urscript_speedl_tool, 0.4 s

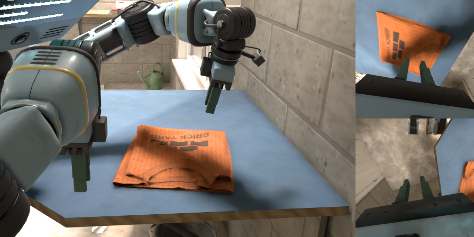R -156 355 634, 0 100 0, -5 0 100, 28. L 89 316 948, -18 96 20, -1 20 -98, 28. Base. Camera 1302, 1 35 94, 100 -3 0

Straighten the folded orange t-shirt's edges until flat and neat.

speedl(in_tool([0.000, 0.000, 0.000, 0.00, 0.00, 0.00]), a=5) # right
rq_move(190) # right
speedl(in_tool([0.000, 0.000, 0.000, 0.00, 0.00, 0.00]), a=5) # left
rq_move(191) # left
set_base([-0.034, 0.067, 0.027])
